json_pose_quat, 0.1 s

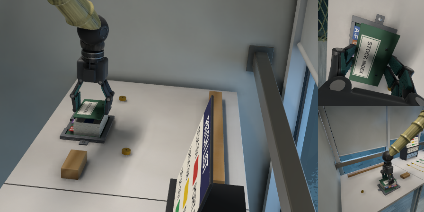R 552 -99 73, 0 -1 -100, 99 -12 1, 79. Base. Camera 699 -1526 698, 3 92 -39, 100 -1 6
{"arm": {"position": [0.552, -0.099, 0.073], "rotation": [0.005, 0.747, 0.665, -0.001], "gripper": 0.079}, "base": [0.000, 0.000, 0.000]}

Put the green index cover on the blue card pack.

{"arm": {"position": [0.553, -0.100, 0.069], "gripper": 0.073}}
